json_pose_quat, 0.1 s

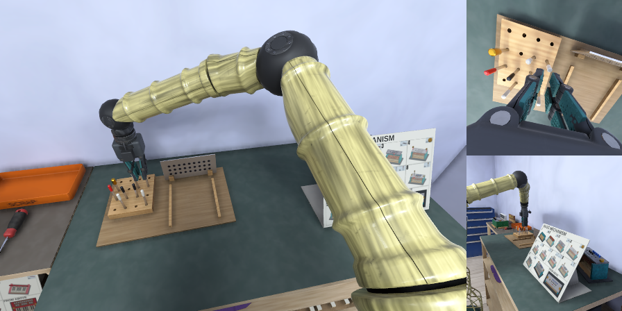R 714 269 138, 0 -1 -100, 10 -99 1, 15. Base. Head -5 41. Camera 134 -7 693, 75 -7 -65, -9 -100 0
{"arm": {"position": [0.714, 0.269, 0.138], "rotation": [0.006, 0.999, 0.052, -0.001], "gripper": 0.015}, "base": [0.000, 0.000, 0.000], "head": [-0.091, 0.712]}

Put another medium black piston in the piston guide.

{"arm": {"position": [0.710, 0.295, 0.138], "rotation": [0.001, 0.998, 0.055, 0.002]}}
